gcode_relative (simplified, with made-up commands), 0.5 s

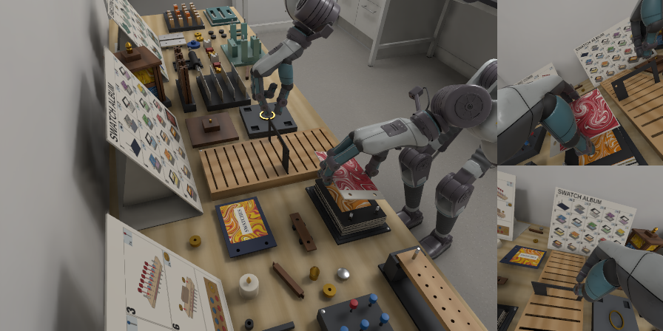R 848 -67 152, 8 29 -95, 93 -37 -3, 0, tips 22 45 153, 25 71 155, 9 54 93. L 805 190 116, 32 -15 -93, -93 14 -34, 97, tips 21 2 154, 30 -116 155, 6 -115 154. Base. Camera 1245 590 650, -33 -66 -67, -89 45 -1

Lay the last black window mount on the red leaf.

T1 G91 G1 X0.1 Y-2.6 Z-13.1 A-0.1 B-0.5 C0.0 S0.6
T2 G91 G1 X-14.4 Y6.5 Z-28.2 A2.8 B13.7 C1.0 S82.3
T2 M100 (thumb) 0.9 -0.8 0.3
